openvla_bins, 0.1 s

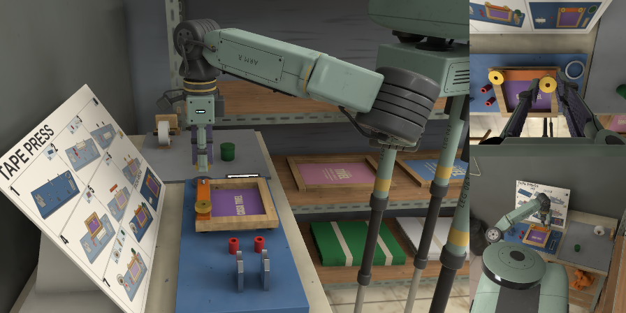R -68 8 794, 0 91 42, -8 -41 91, 29. Base. Camera 1311, 0 -91 -42

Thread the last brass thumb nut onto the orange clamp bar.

128 130 129 128 128 128 39 128 128 128
